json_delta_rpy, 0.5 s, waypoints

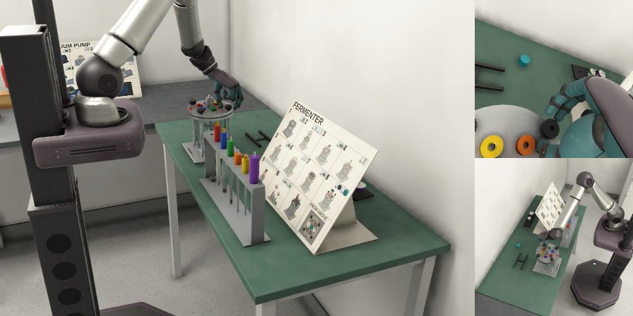R 473 286 193, 0 0 -100, 92 -39 0, 33, tips 15 23 124, 24 71 125, 6 71 126, -10 40 65, -21 40 59. Base. Camera 75 -1169 711, 26 86 -43, 96 -28 0

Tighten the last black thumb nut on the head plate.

{"arm": {"position": {"x": 0.3, "y": 0.2, "z": 1.2}, "rotation": {"roll": -0.1, "pitch": 0.1, "yaw": 27.5}, "thumb": {"thumb_x": -0.1, "thumb_y": 0.2, "thumb_z": 0.0}, "index": {"index_x": -0.1, "index_y": 0.5, "index_z": -0.1}, "middle": {"middle_x": 0.0, "middle_y": -0.1, "middle_z": 0.0}, "ring": {"ring_x": 0.0, "ring_y": 0.0, "ring_z": 0.3}, "little": {"little_x": 0.6, "little_y": -1.0, "little_z": 0.6}}, "base": {"forward": 0.2, "left": 0.1, "turn_left": 0.0}}
